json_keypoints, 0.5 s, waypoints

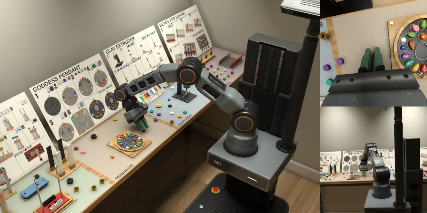R 264 -404 806, -2 58 -82, 100 4 0, 9. Base. Camera 1348 519 1879, -66 -50 -56, -60 80 0
{"arm": {"points": [266.3, -473.3, 903.8, 249.1, -404.5, 805.8, 278.4, -403.4, 805.9]}, "base": [0.0, 0.0, 0.000]}

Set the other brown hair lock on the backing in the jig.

{"arm": {"points": [284.1, -470.2, 943.3, 256.2, -405.2, 845.4, 284.3, -399.4, 845.4]}, "base": [0.1, 0.0, 0.000]}
